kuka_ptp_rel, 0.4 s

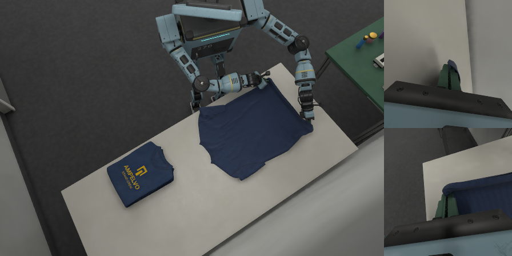R joints 81 -15 -93 72 80 -41 -24, 318 311 68, -18 70 -69, 97 24 -1, 3. L joints 82 49 -78 63 -126 27 102, 711 439 70, 77 -1 -64, 61 -32 73, 3. Torso joints 463. Base. Camera 1099 -328 1623, -36 5 -93, 26 96 -5

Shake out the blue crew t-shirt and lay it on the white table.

R: PTP_REL {A1 -0.05, A2 -0.25, A3 -0.02, A4 -0.38, A5 0.12, A6 -0.13, A7 -0.15}
R: GRIP(0.0)
L: PTP_REL {A1 0.02, A2 -0.22, A3 -0.05, A4 -0.58, A5 0.73, A6 -0.18, A7 -0.51}
L: GRIP(0.0)
